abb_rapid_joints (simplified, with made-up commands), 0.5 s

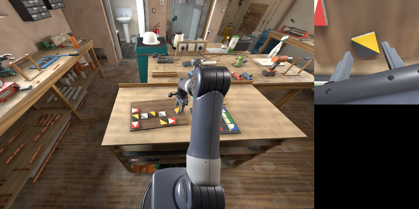R joints 2 46 75 0 58 67, 577 -22 52, 1 0 -100, 94 34 1, 58. Torso joints 508. Base. Camera 22 153 674, 69 -1 -72, -1 -100 0
MoveAbsJ [2.5,46.3,74.9,0.0,58.1,67.4], v10, fine, tool0;
g_MoveTo 58.0;
Set_torso [507.9];
Set_base [0.0,0.0,0.0];

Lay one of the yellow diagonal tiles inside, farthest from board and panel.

MoveAbsJ [2.6,47.7,75.4,0.0,56.2,67.3], v20, fine, tool0;
Set_base [-0.2,-0.2,0.0];
